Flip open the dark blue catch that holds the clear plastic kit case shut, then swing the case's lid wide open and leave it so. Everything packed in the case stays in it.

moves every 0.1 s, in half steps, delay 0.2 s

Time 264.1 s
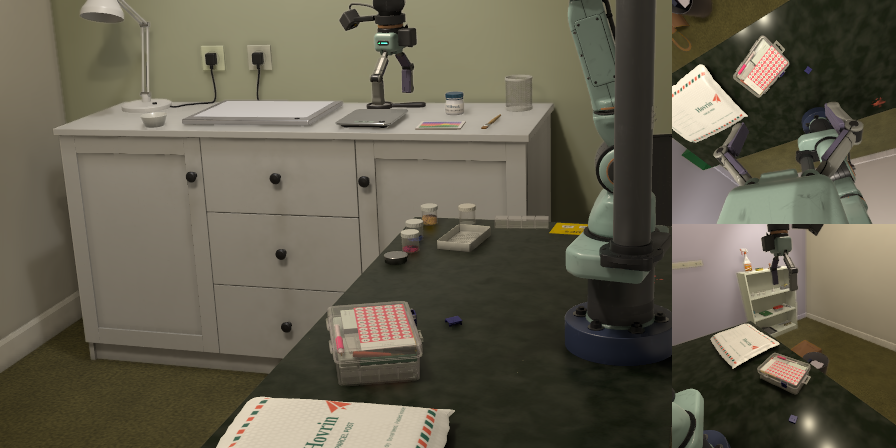C516 R518573677500600500547500588092e584530664

hold
R503506499
R505518498499498502500
R512542497500494504500
R520568496501490507494
R528594494503488508500
R534616494504484511491
R537630493505482513500
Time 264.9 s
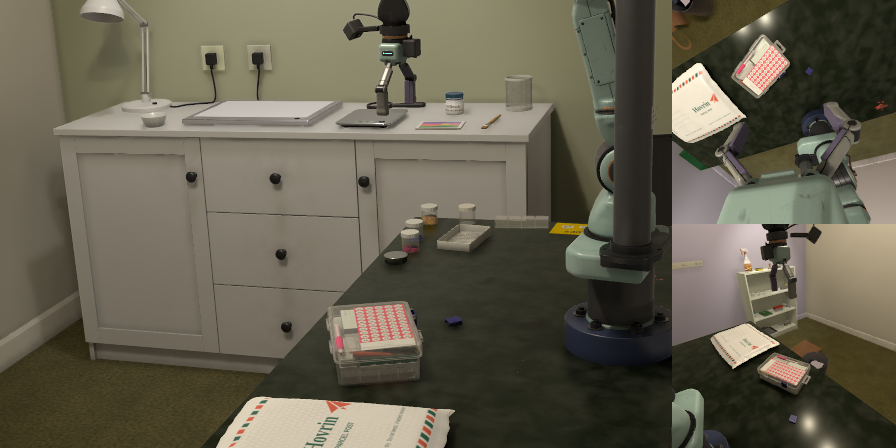C516 R520579677498600500545501589087e587529663

R537636492504480515489
R536638491504480515500
R534640490504478515486
R531640491503476517500
R527640491505474518483
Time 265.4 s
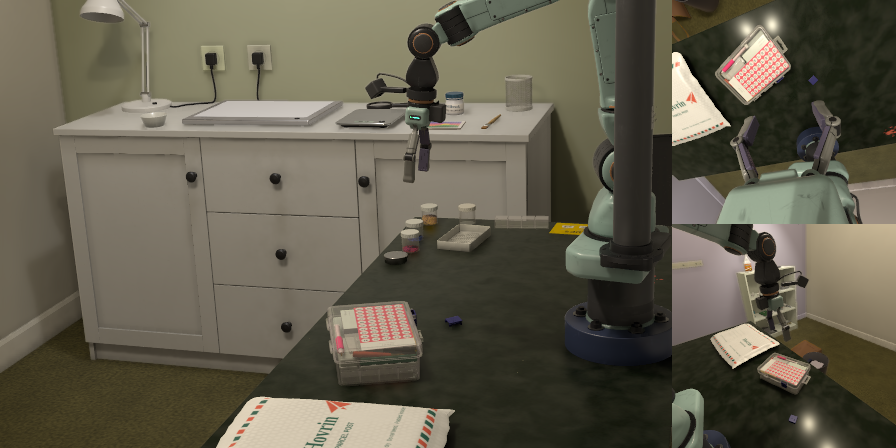C516 R526605675489599502533502594069e593528662

R522640491504472520500
R518642491504470520489
R509640491503466517500
R500636491502464514500e358562517
R490618493502468514500
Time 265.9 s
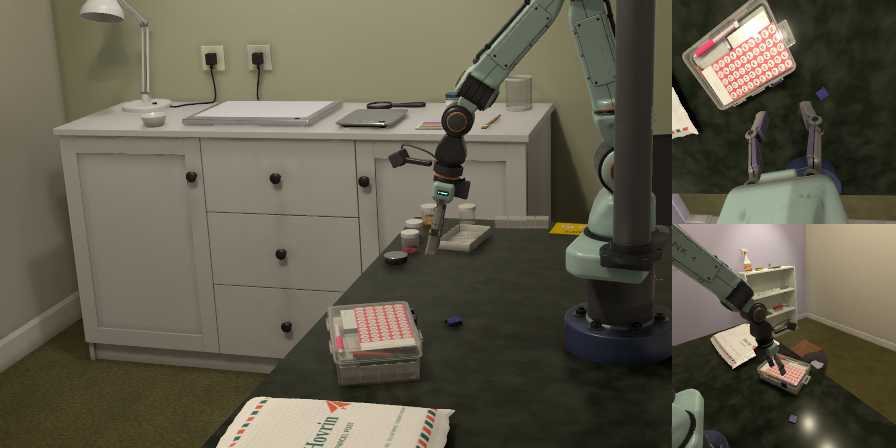C516 R532634673477597501515503599039e582530664

R483594494503478517500
R479566497505488518500
R481542497503494517500
R485524499
R491510500501500507500
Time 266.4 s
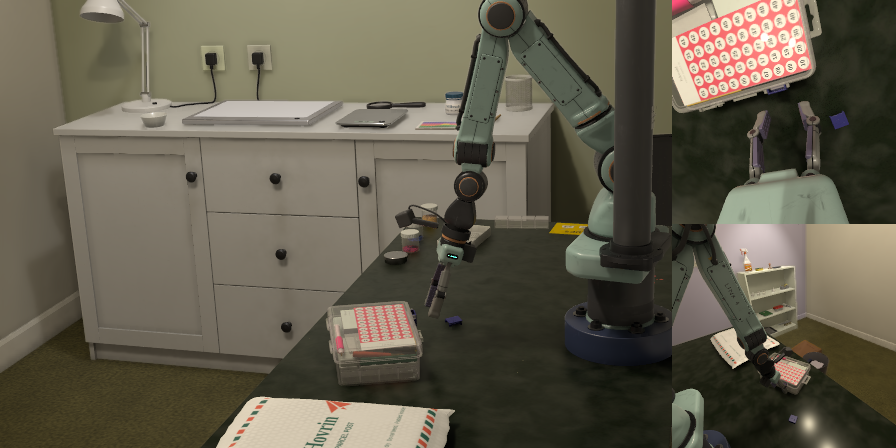C516 R530657672467594497495501600039e558543667

hold
R498500499
hold
hold
R494504499500500504494
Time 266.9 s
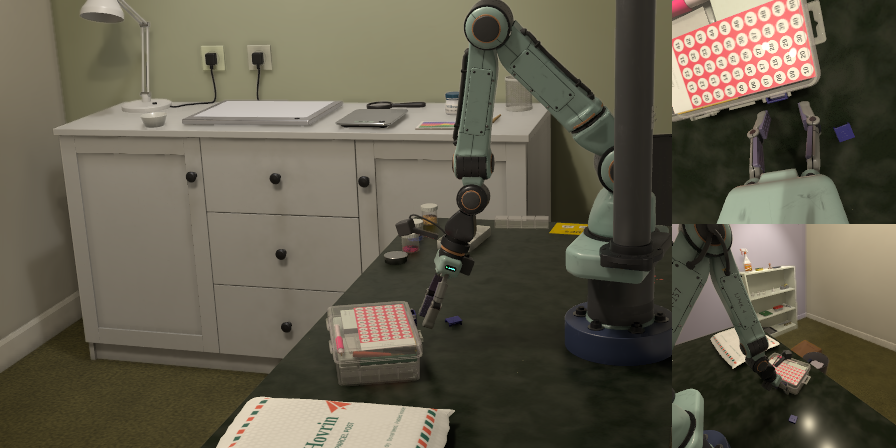C516 R528660672462592498494500600039e554546668

R487508498498500508492
R482514496498500513500
R479514497499500515500
R481512497499500515500
R485508499499500511500
R491504500499500506500
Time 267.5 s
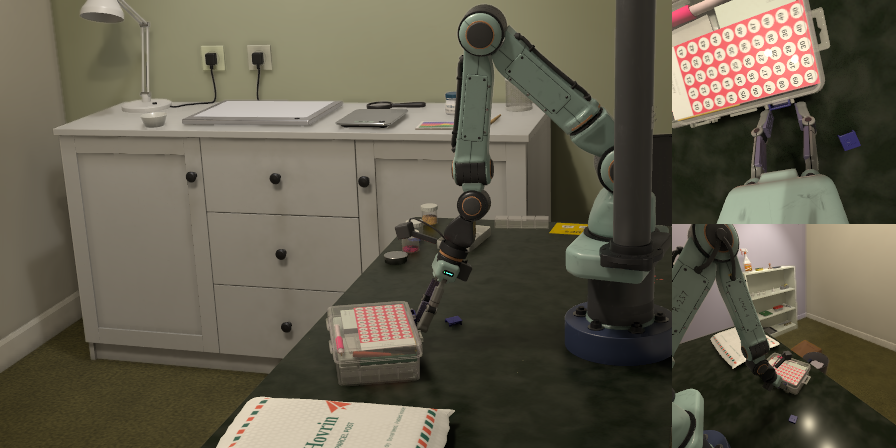C516 R526661671456590497494500600031e551549669

hold
R498500499501500503500
R500500500501500503482
hold
R500500500500500500500
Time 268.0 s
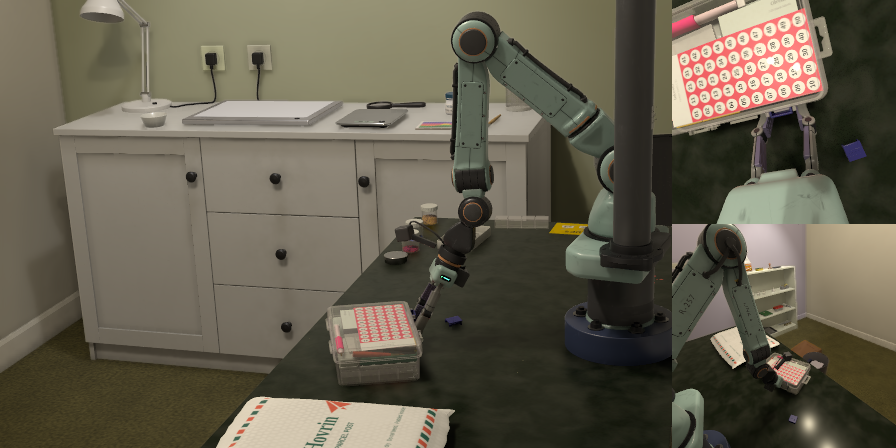C516 R524662671452588497494500600031e549551670

hold
hold
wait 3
R500500500499500497500
R500500500499500493500
R502498501501500485500
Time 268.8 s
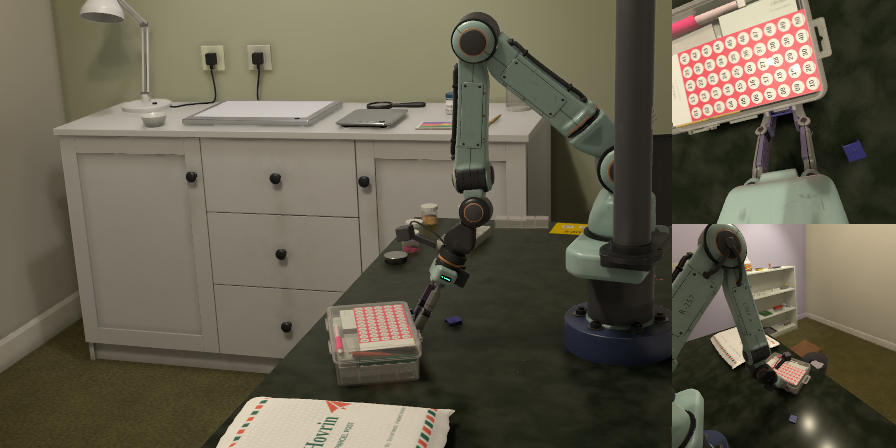C516 R524662671451587497494500600022e549551670

R503498499500500478500
R504498500501500467500
R504498500502500459500
R504496500501500452500
R504494500502500445500
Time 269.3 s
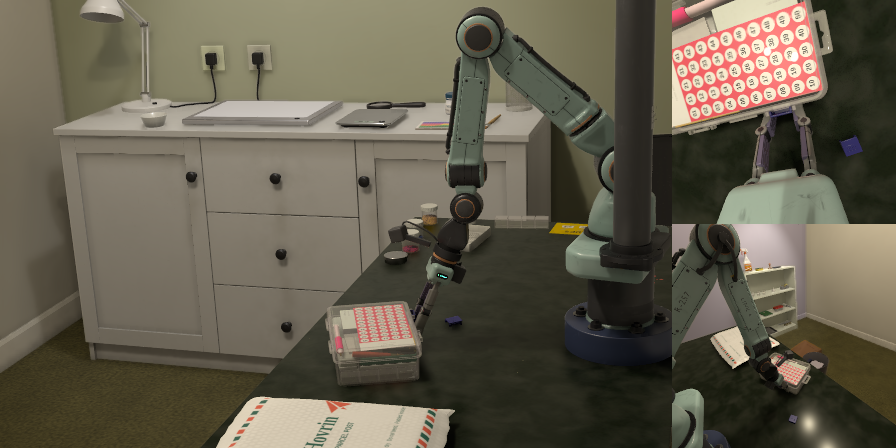C516 R524662671461592498494500600022e551549667

R504494500503500444500
R504494500502500441500
R504492500502500441500
R504492500502500441500
R503492499502500441500
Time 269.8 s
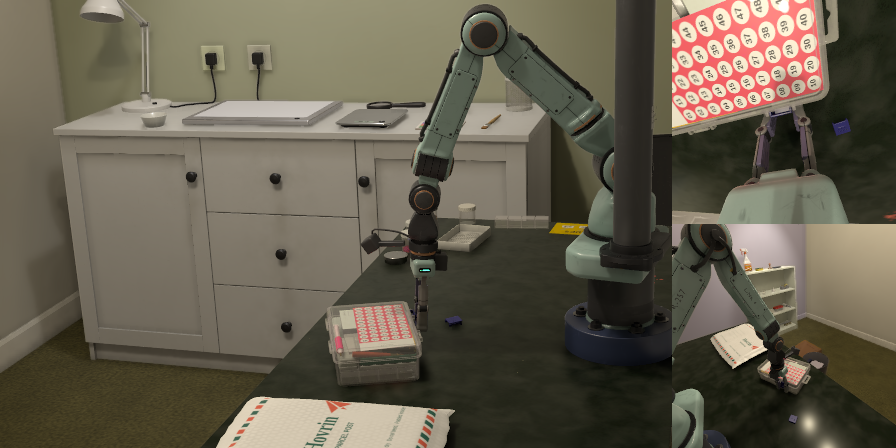C516 R525661671497600500494500600022e551548663

R503492499503500444500
R503492499501500443500
R503492499501500443500
R500492500502500441500
R500492500502500441500
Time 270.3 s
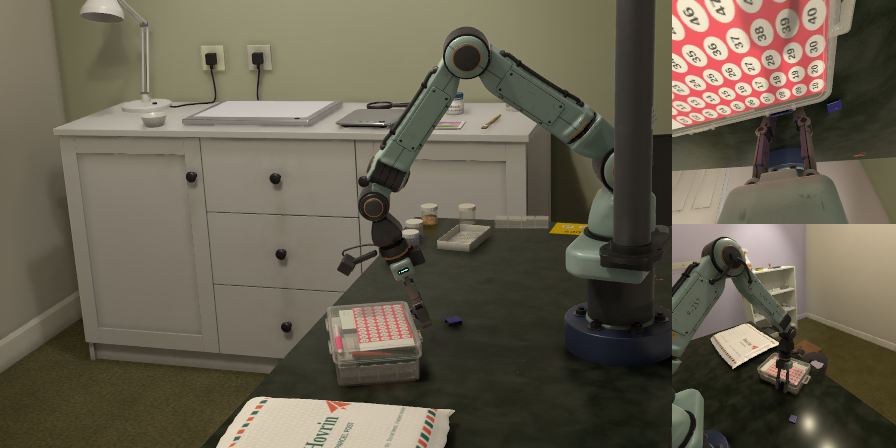C516 R526659671537593503494500600022e544556662

R500492500502500441500
R500492500502500441500
R498492499503500444500
R498492499502500445500
R498494499502500454500
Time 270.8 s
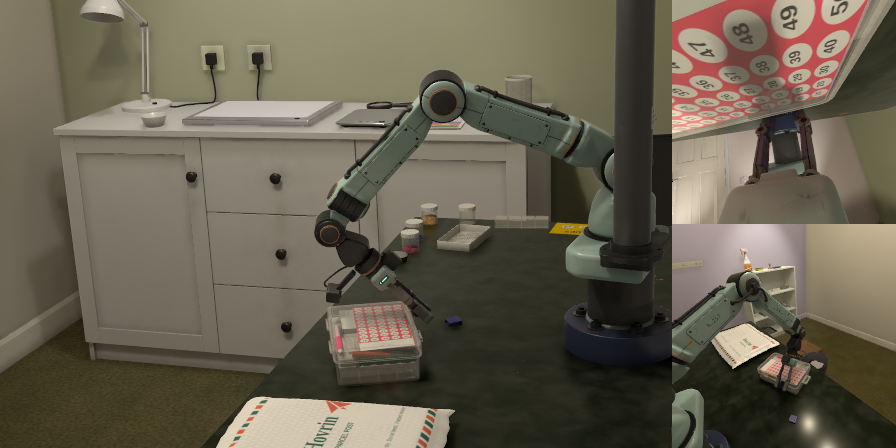C516 R525658671571570505494500600022e535573661

R498494499502500465500
R500496500500500478500
R500498500499500488514
hold
hold
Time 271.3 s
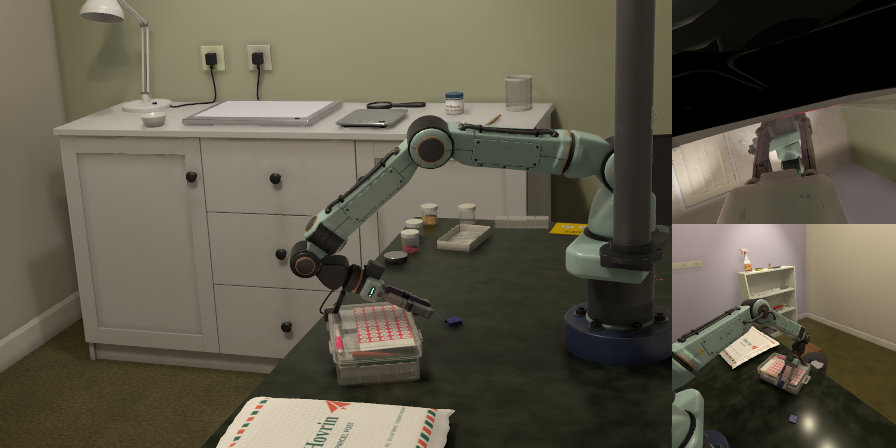C516 R525656671589545505494500600022e530588661

hold
hold
hold
R503488499
R505476498501498503500
R506468496496484513500
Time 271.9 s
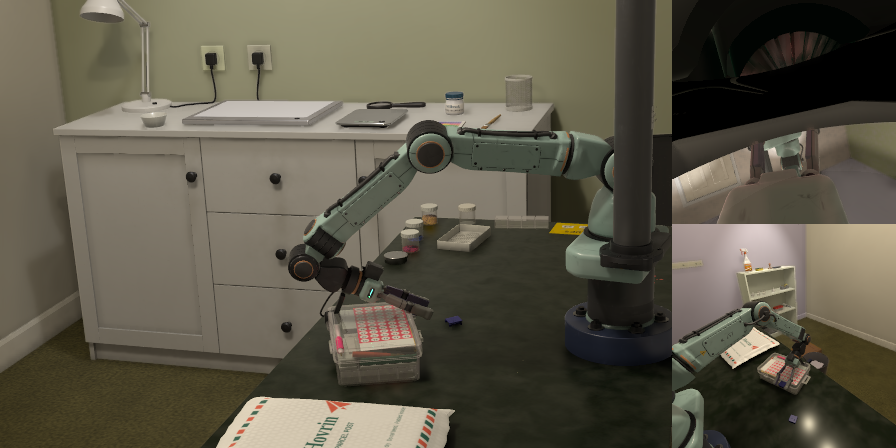C516 R525656671590544505494500600036e530589661

R507466495489466526500
R506468492482450536500
R505472489480444541500
R504476487478440545500
R503480484478440545506
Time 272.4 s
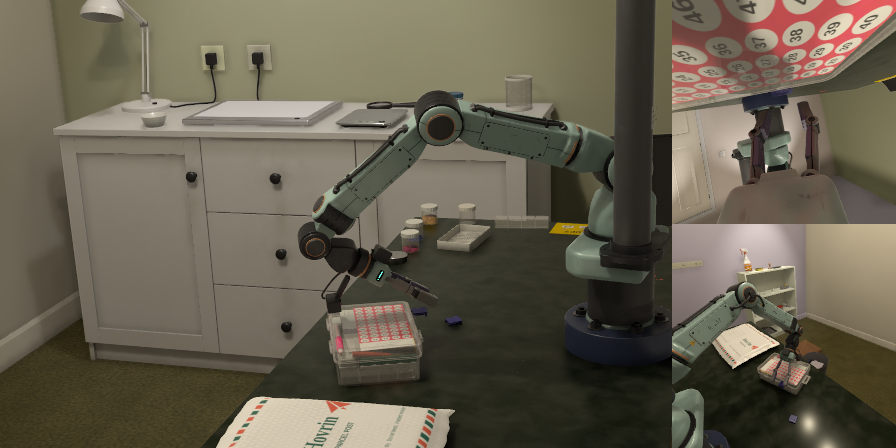C516 R526650670578559521471505596036e535573650

R502484483480440546500
R499488484480440546510
R496494485480440546500
R495498484480438546507
R492504485480438546500
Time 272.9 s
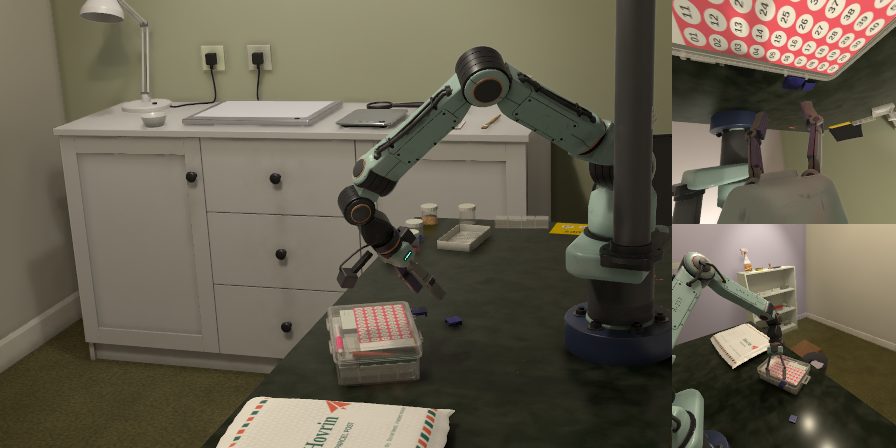C516 R527647667546581535436503577046e547560635

R492508485480438546504
R491510487480440546500
R490514488480440546505
R487516489480440546500
R486518488480440546503
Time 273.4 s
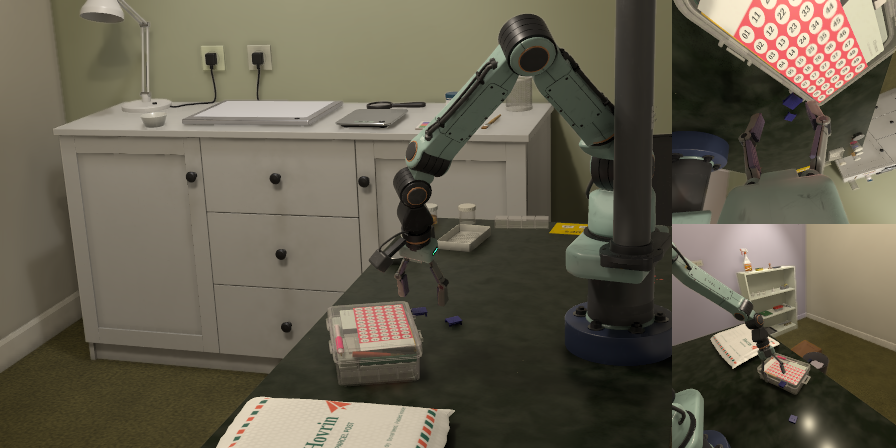C516 R526648664502595533411487544057e562549628

R485520490480438546500
R485520490478440545500
R486518493479444539500
R487516496482452531500
R486516497488466525500
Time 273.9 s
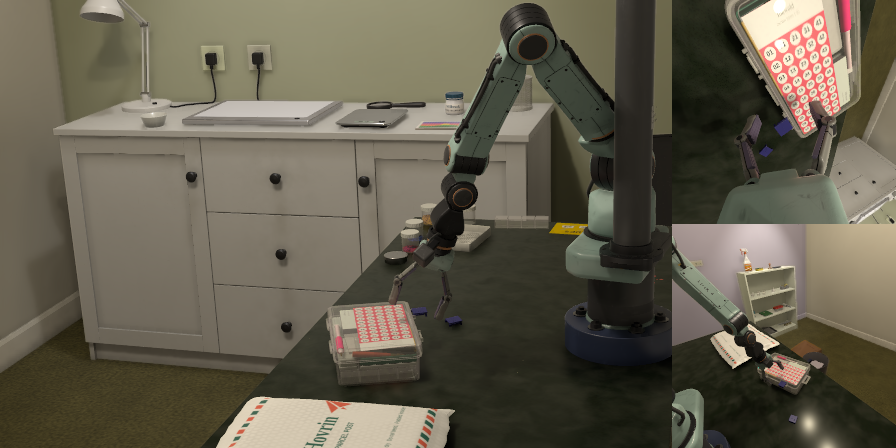C516 R523653662463592510408462508063e563546632

R485518499495482520500
R489514499
hold
hold
hold
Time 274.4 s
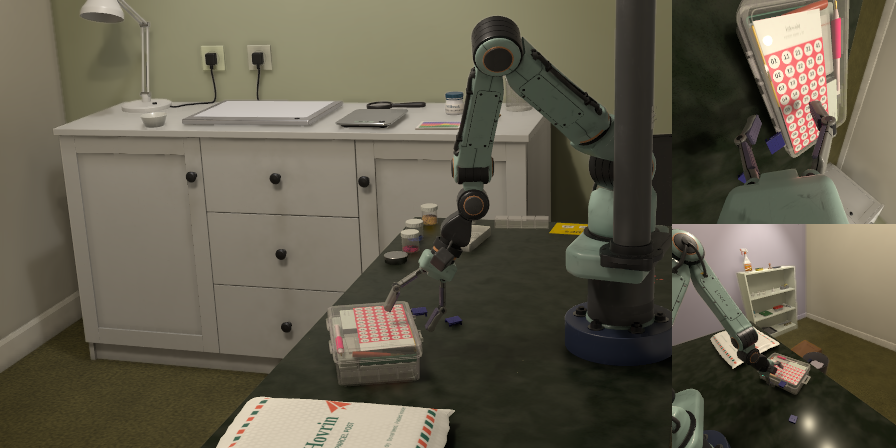C516 R520656662449586497414449495063e553551640

hold
R491504500499500502500e493512492
R485508499500500504500e487518489
R480512499499500506500
R481510497499502506500
R487502498500502504500
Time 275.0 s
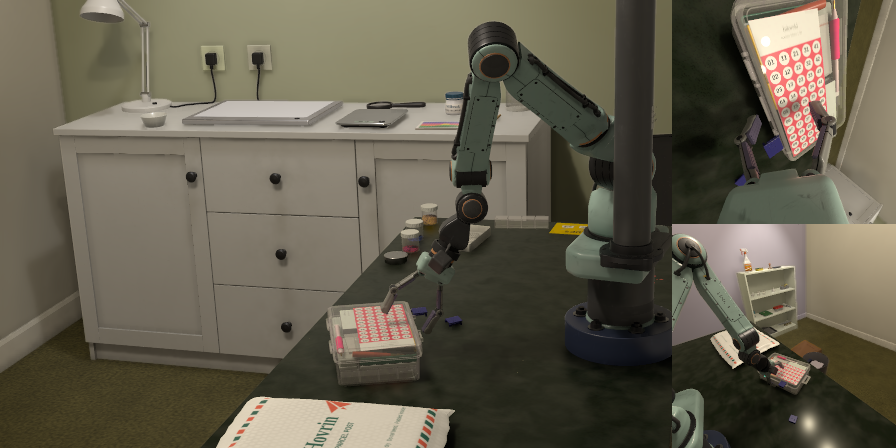C516 R519657662448585497415447495063e552552639

R494490499
R497474501
R497460501
R494448499
R489436499
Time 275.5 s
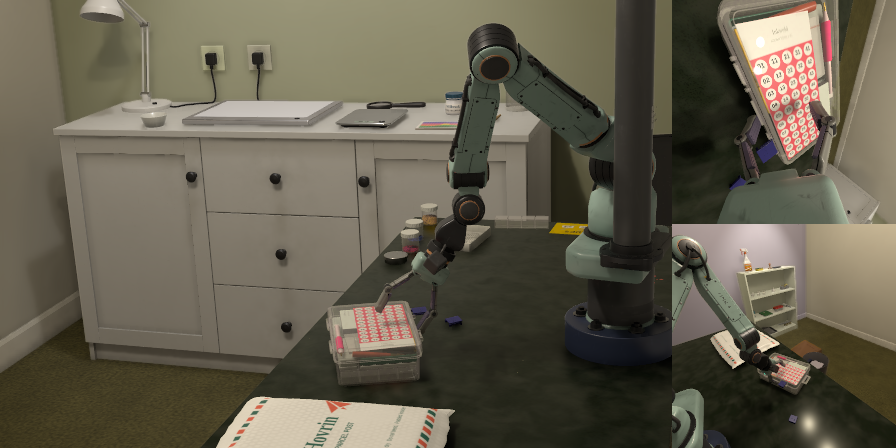C516 R517655661446584497416446495063e551553638

R479428498
R470424498501500498497
R457426497501500489500
R446432496500500478500
R436440495502500465490
